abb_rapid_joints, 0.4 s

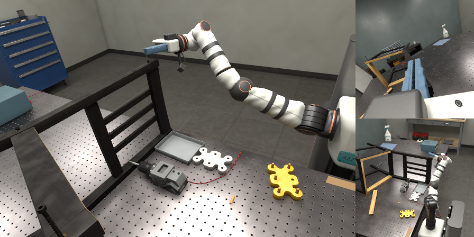R joints 139 63 45 24 -90 -36, 243 -707 366, 92 -39 7, -37 -91 -15, 3. Torso joints 489. Camera 876 -182 627, -68 -47 -56, -51 86 -10
MoveAbsJ [138.6,63.0,44.8,24.5,-89.6,-36.2], vmax, fine, tool0;
g_MoveTo 2.8;
Set_torso [489.3];

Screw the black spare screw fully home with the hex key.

MoveAbsJ [137.7,65.0,45.4,29.2,-90.1,-36.5], vmax, fine, tool0;
g_MoveTo 0.0;
